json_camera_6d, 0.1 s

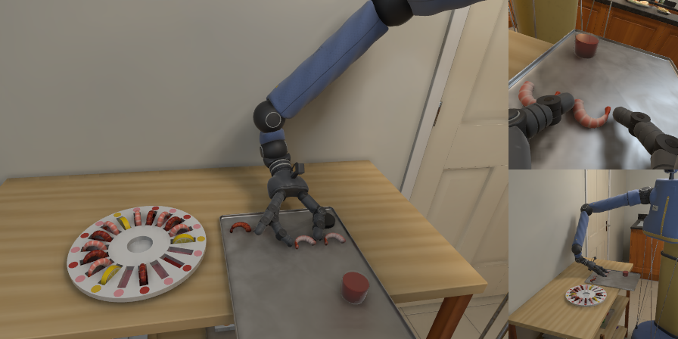R 121 154 820, 25 80 -54, -91 1 -41, 93, tips 0 -35 176, 15 124 157, -15 37 178. Base. Camera 567, 3 -87 -49
{"arm": {"position": [0.121, 0.154, 0.820], "rotation": [0.323, -0.599, -0.733, -0.912, 0.009, -0.409], "gripper": 0.093, "thumb": [0.000, -0.035, 0.176], "index": [0.015, 0.124, 0.157], "middle": [-0.015, 0.037, 0.178]}, "base": [0.000, 0.000, 0.000]}

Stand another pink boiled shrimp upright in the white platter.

{"arm": {"position": [0.121, 0.158, 0.823], "rotation": [0.322, -0.598, -0.733, -0.913, 0.009, -0.409], "gripper": 0.093, "thumb": [0.000, -0.036, 0.176], "index": [0.015, 0.127, 0.156], "middle": [-0.015, 0.037, 0.178]}, "base": [0.000, 0.000, 0.000]}
